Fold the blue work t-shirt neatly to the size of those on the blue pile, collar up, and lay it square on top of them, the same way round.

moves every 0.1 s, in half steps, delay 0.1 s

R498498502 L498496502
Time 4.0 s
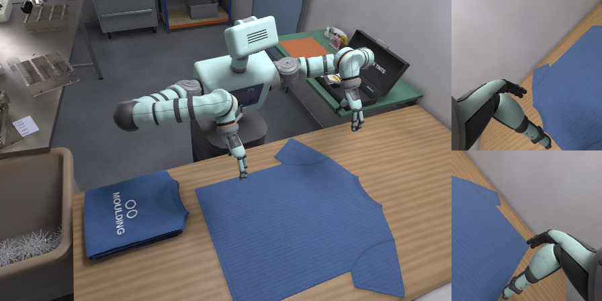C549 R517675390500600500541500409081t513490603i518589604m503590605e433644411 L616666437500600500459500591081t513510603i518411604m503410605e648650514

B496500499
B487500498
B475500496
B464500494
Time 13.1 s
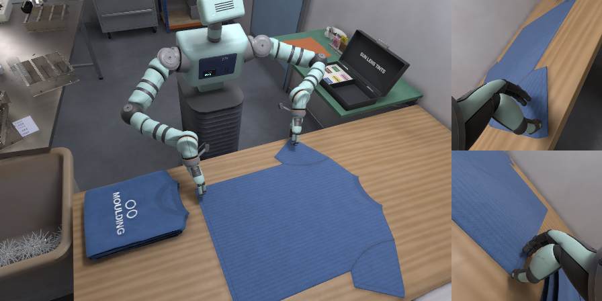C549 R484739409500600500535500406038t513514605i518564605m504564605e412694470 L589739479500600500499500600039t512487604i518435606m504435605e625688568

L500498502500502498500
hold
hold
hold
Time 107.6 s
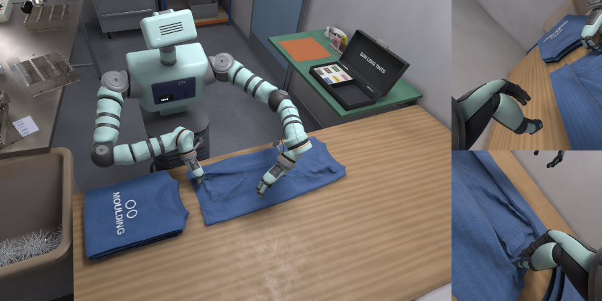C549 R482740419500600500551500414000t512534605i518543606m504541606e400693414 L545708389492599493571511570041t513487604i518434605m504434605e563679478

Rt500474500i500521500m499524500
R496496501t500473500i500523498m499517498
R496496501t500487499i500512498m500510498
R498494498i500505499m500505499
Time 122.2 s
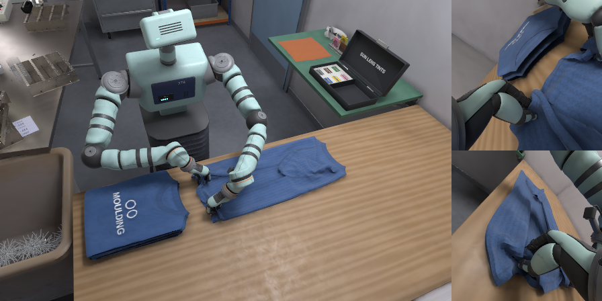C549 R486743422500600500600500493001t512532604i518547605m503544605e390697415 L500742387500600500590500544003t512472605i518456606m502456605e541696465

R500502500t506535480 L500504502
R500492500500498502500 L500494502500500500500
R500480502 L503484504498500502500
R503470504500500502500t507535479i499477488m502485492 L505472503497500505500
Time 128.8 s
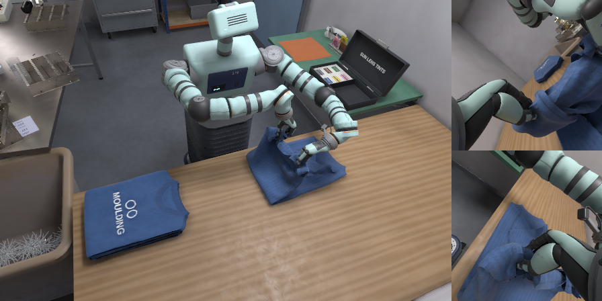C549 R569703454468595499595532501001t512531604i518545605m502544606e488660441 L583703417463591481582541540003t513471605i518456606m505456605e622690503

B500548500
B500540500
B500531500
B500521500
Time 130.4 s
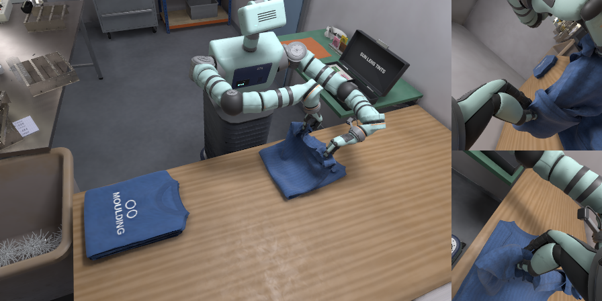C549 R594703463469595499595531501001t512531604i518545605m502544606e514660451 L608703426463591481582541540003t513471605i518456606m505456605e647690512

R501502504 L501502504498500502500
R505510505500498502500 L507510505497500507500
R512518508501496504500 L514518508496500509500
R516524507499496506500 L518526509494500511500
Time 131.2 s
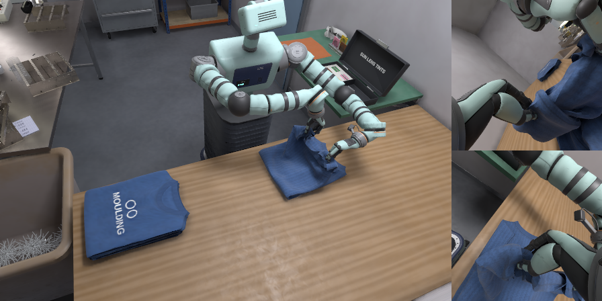C549 R600711465463593498593537504001t512531604i518545605m502543606e521664454 L613711428452585476576553538003t513471605i518456606m505456605e648699517

R520538511499494508500 L522538510491500518500m499513493e480542504
R518540511499494508500 L522538510491500518500e473544499
R518538511497494509500m502485492 L518540511491500518500e471540495
R516536511497494509500 L516538511491500516500e470532493
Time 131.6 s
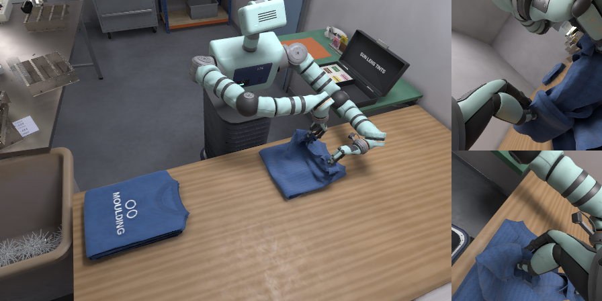C549 R604720467457590496590543508001t512531604i518545605m502543606e529669460 L618720430441575471568566534003t512471605i518456606m504455605e644709519

R514532510499496508500 L514534510492500514500t506460477e469524487
R514530508499496506500 L512532508494500513500e472516483
R512526508499496506500m501485491 L512528508494500513500e476510482
R507522507499496504500t506538478 L509522506494500509500e480502481
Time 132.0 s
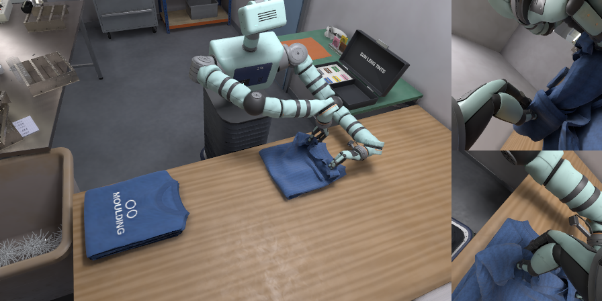C549 R608728469451587494586549511001t512530604i518545604m503543606e537674467 L622728432433566467559575530003t512471605i518456606m504455606e639715518

R503514504498498502500 L503514506497500507500
hold
R498496502
L496496503500500498500
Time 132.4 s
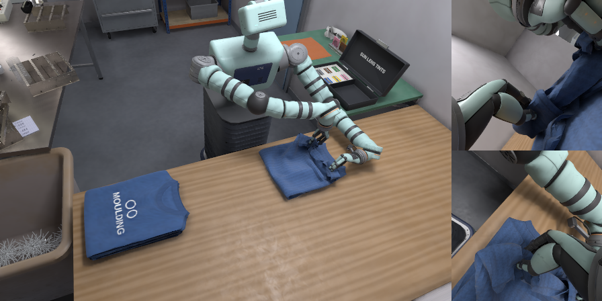C549 R610732469449586493585552512001t512530605i518545604m504543606e540676470 L624732433429561465555579528003t512471605i519456606m504455606e636716516

R496496503
hold
hold
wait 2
R498498502500500498500e505492503 L501494504
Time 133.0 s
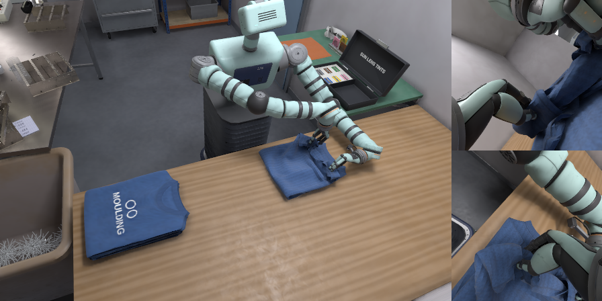C549 R610732469449586493585552512001t512530605i518545604m504543606e540676471 L624732433429562465555579528003t512471605i519456606m504455606e636716516

R500498502499502496500e502488502 L505494505500500498500
R503496504499504496500e502494502 L509496506501500496500e496492489
R503496506501504494500e502496502 L509496506501500496500
R503498504501502494500 L507496505502500498500
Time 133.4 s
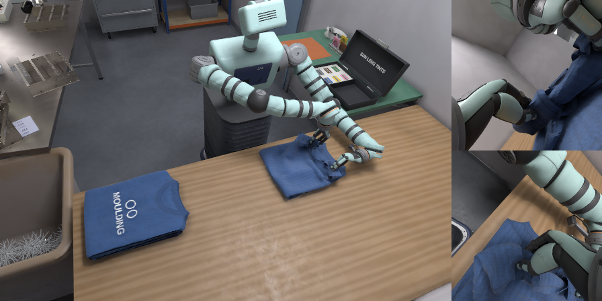C549 R611732470451587493586550511001t512530605i518545604m504543606e540674470 L626732433431563465557578528003t512471605i519456606m504455606e636716516

R500496502501502496500 L507496505502500498500
R498498502 L503496506500500498500
hold
Re503496504
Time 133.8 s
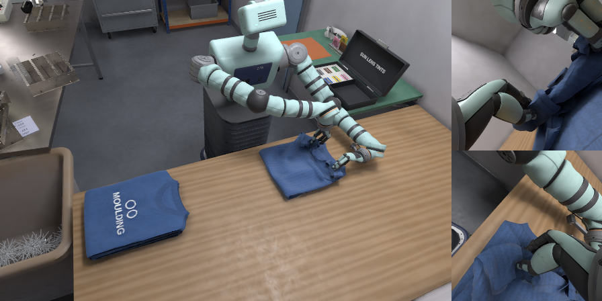C549 R612732470453588495588547510001t512530605i518545605m504543606e539673470 L628732434432564466558577528003t512471605i519456606m504455606e637714515

R496496503
hold
hold
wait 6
R496496503500500498500i498478488 L496494503502500498500
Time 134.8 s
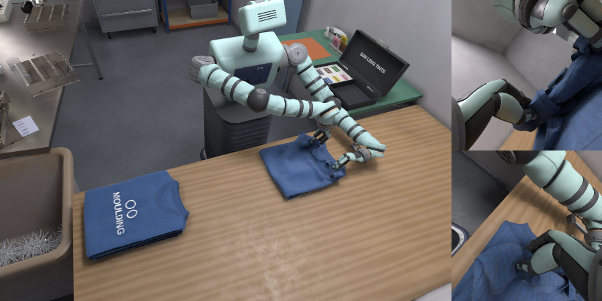C549 R612732470453588495588547510001t512530605i518545605m504543606e540672470 L628732434432564466558577528003t512471605i519456606m504455606e637715516

R496496503499502496500t503526489i499489495m500495497 L498494502501500496500t503472488i498516493m500504497
R496496501499502496500t501495501i500515503m499519502e497494496 L499492504501500496500t501503500i499489501m499482501
R496496501501502496500t500469500i500531502m500533500 L496492503503500495500t500530500i500466500m499465500
R496494503501502494500t500462500i499537500m500537499 L496494503505500493500t501537499i501466499m500468500
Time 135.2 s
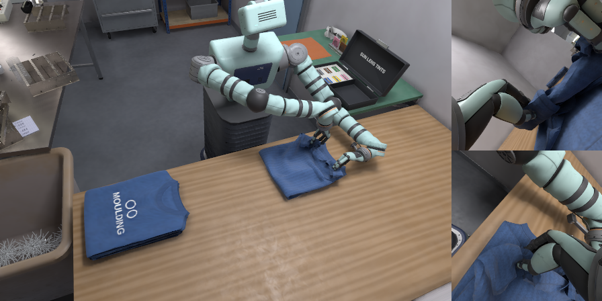C549 R612732470455589495589545509007t513531605i518551606m503551607e539671469 L628732434433567467560575529009t512470605i517451607m504447606e637715516

R496494501501502492500i499528498m501525498 L496492503504500491500t501534498i501468497
R496496501501502492500t500485498i500513498m500512498 L496492503504500491500t500515498i500486498m500490499
R496496501501502492500i500503499 L496494503504500489500t500504499i500495499m500495499
R496494501501502492500 L496494503506500489500t500499500
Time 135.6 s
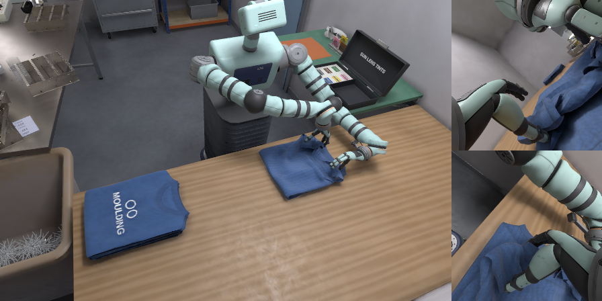C549 R612732470460592496591540508075t512496605i518583606m503582606e536670466 L628732434438572469564569532076t513506604i518416605m504419606e638714517

R494494503501502492500 L496494503506500487500
R494496501500502490500 L496494501506500487500
R496496501502502489500 L494494501508500486500e499494494
R496496501502502489500 L494494501509500484500
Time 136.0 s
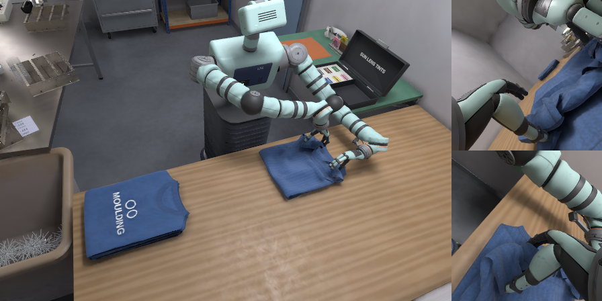C549 R612732470467594497594534507075t512495604i518583605m503583605e533670463 L628731434445579473571561535075t513504604i518417605m503417605e640713517

R494498501500502490500 L494494501507500482500
R494496501500502488500 L494494501507500482500
R492496501500502488500 L492494499509500482500
R492496501500500490500 L492494499509500480500
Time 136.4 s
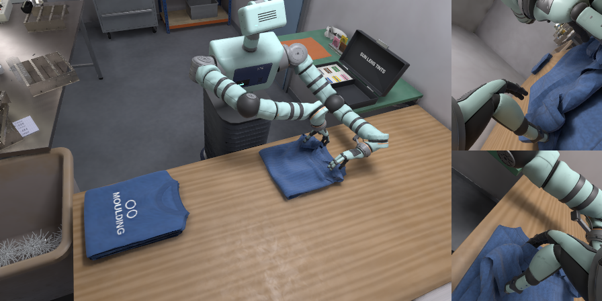C549 R612732470475597498597525505075t512495604i518583605m503583605e529670459 L628731434456587478578549539075t513504604i518417605m503417605e641713517

R492496501502500489500 L492496499509500480500
R492496501502502489500 L492496499509500482500
R492498501500502490500 L492496499509500482500
R494498503500500490500 L492496499509500482500
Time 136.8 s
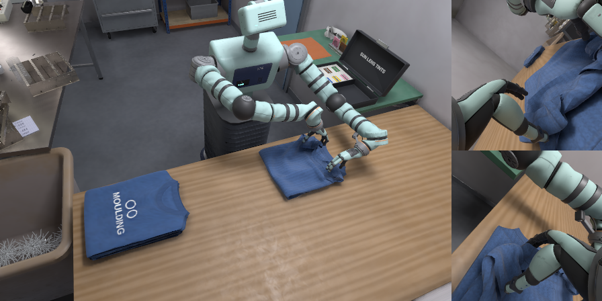C549 R611732470482598499598518505075t512495604i518583605m503583605e525671456 L627732433469594485584535541075t513504604i518417605m503417605e642710517

R494496503500500490500 L494496501507498484500
R494496501501502492500 L494496501506500487500
R494496501501502494500 L492496501506500489500
L494496501
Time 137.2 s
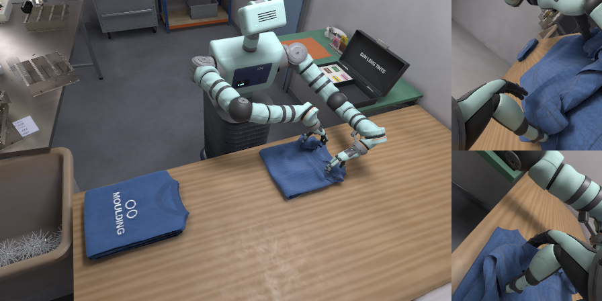C549 R610732470489599499599511504075t512495604i518583605m503583605e522671454 L626732433480597490587523543075t513504604i518417605m503417605e642708515

hold
R496498503
hold
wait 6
R486498499501496492500 L491500497506500487500
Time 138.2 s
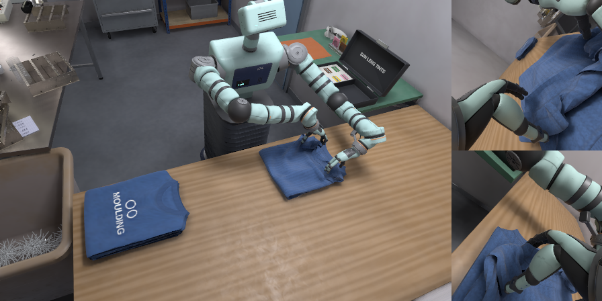C549 R610732470490599499599510504075t512495604i518583605m503583605e521671453 L626732433481598491587521544075t513504604i518417605m503417605e642707515

R475498494501492482500 L485504495510502476500
R472498491500492480500 L485504495512502476500
R479502494501492484500 L487504496510500478500
R487504498501492486500 L493504497509500480500
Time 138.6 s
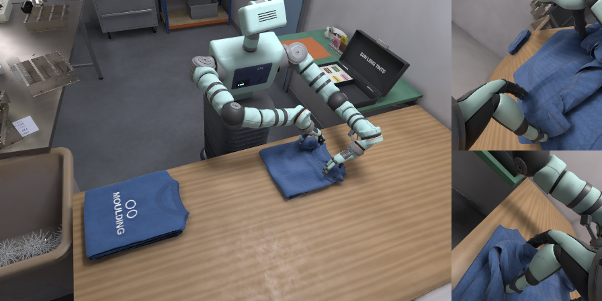C549 R607732469500600499600500508075t512495604i518583605m503583605e513674450 L624733432494600497590506544075t513504604i518417605m503417605e641705512

R494506501501494486500 L498506500509500482500
R498510502501496486500 L500506502507500484500
R500514502502496487500 L503506504506500487500
R503512504503496491500 L505502505504500491500
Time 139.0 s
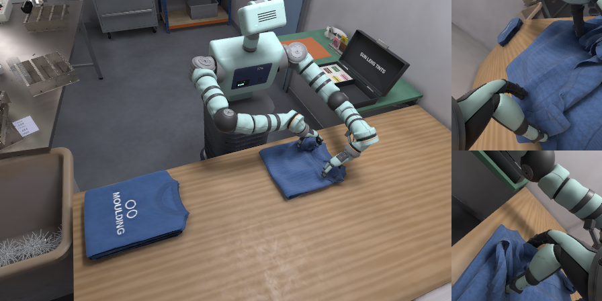C549 R606734469511599501599489513075t512495604i518583605m503583605e508680448 L624735432508600504589491544075t513504604i518417605m503417605e640702510

R507508507501498494500 L507500507503500493500
R514504508 L514498508
R520500511 L518496511
R527496513 L524496512
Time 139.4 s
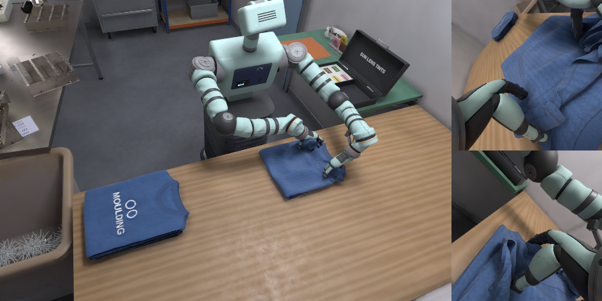C549 R608737469516599502598484515076t512495604i518583605m503583605e508684448 L627736433513599506589486544075t513504604i518417605m503417605e640702510

R531496515 L529498513
R533496516 L531496515
R533496516 L531496515
R533496516e536498520 L531496515
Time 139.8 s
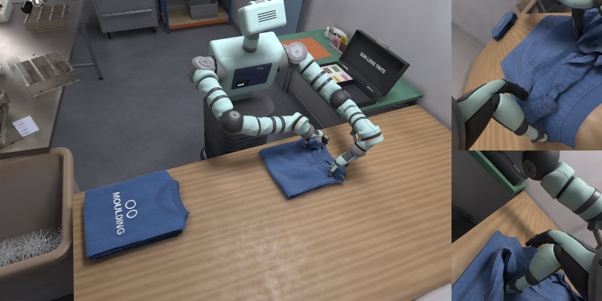C549 R615737472515599502598484514076t512495604i518583605m503583605e515684452 L633736435513599506589486544075t513504604i518417605m504416605e643701512

R531496515e536498522 L529496515
R531496515e534502522 L529496513
R531496515 L531496513
R531498515 L531496515
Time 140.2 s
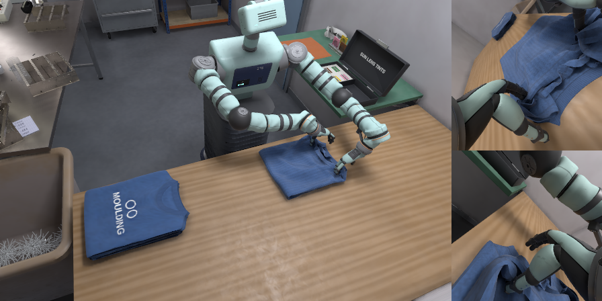C549 R623737475515599502598484515076t512495604i518583605m503583605e523684456 L641736438513599506589486543075t513504604i518417605m504416605e645700514

R533496514t500501500 L531496515
R529496515 L529496515
R525496514 L525496514
R518496509 L520496511
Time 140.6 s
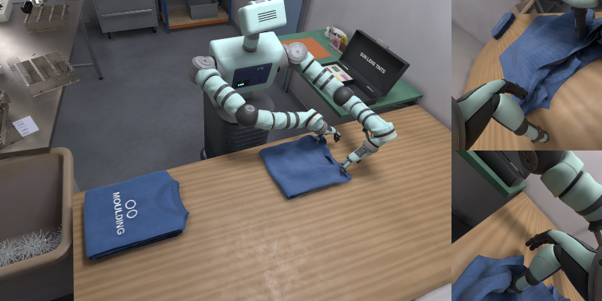C549 R631737478515599502598485515075t512496604i518583605m503583605e530685462 L648736441513599506589486543075t513504604i518417605m504416605e647699516

R511494506 L516494507
R507488503500500500500 L509486504498498500500
R502478502500502502500 L507478505498494502500
R500468502501506504500 L507468505499492504500
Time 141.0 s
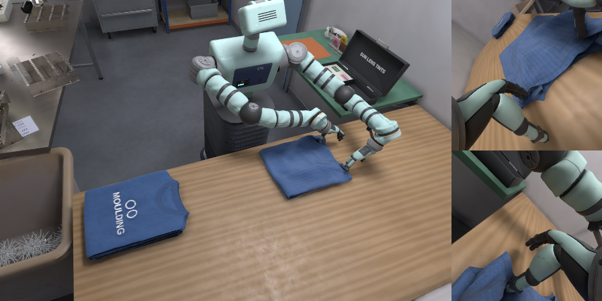C549 R634736479515599502598485515075t512496604i518583605m503583605e533685465 L652736442512599506589486544075t513504604i518417605m504416605e648698517

R500460502499508504500 L505460503497492505500
R500454502499508504500 L503454504495490505500
R500452502499506504500 L501454504497488507500
R498468502 L500470502499492504500
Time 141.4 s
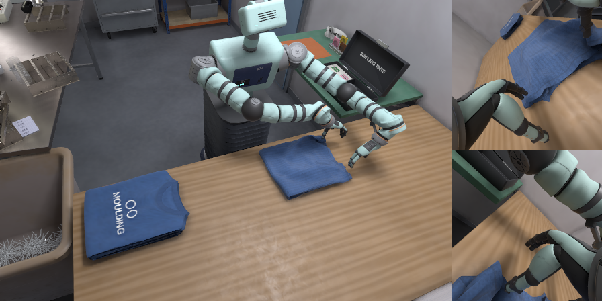C549 R635728479512599501599488510075t513496604i518583605m503583605e535679465 L654728443508600504586491550075t513504604i518417605m504416605e650696518

L498488500
R496496501500502500500
hold
hold
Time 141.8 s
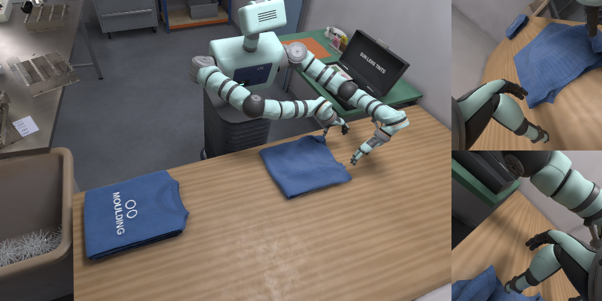C549 R635725479511599501599489508075t512496604i518583605m503583605e535676465 L654725443506600504584493553075t513504604i518417605m504416605e651694519

hold
hold
R464492482500506502500t500506500i500495500m500495500e475486476 L495492505498498500500t500493500i500506500m500506500
R432490463501516504500 L493488505498498502500t500488500i500512500m500511500
R421488455501520504500i500495500m500495500 L491488508498496502500t500494501i500503501m500502500
